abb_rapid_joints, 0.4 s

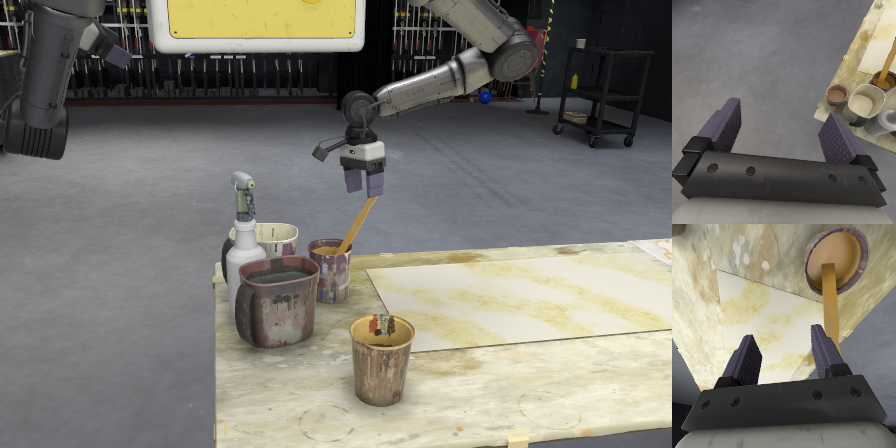R joints 30 63 -87 131 -143 78 -32, 209 -278 291, -7 -8 -99, 95 30 -10, 60. L joints 26 18 2 108 68 -90 118, 550 207 565, 40 -77 -50, -90 -24 -36, 94. Torso joints 660. Base. Camera -917 187 665, 88 -31 -35, -33 -94 2
T_ROB_R: MoveAbsJ [29.5,63.2,-87.5,131.4,-143.2,77.6,-31.6], vmax, fine, tool0;
T_ROB_R: g_MoveTo 60.4;
T_ROB_L: MoveAbsJ [25.8,18.3,1.6,107.6,68.0,-89.9,117.8], vmax, fine, tool0;
T_ROB_L: g_MoveTo 94.0;
Set_torso [660.0];
Set_base [0.0,0.0,0.0];

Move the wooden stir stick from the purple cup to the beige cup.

T_ROB_R: MoveAbsJ [36.6,62.0,-85.4,126.6,-143.5,85.2,-29.0], vmax, fine, tool0;
T_ROB_L: MoveAbsJ [25.9,18.3,1.6,107.7,68.0,-90.0,118.0], vmax, fine, tool0;
Set_torso [658.6];
Set_base [-0.1,0.0,0.0];
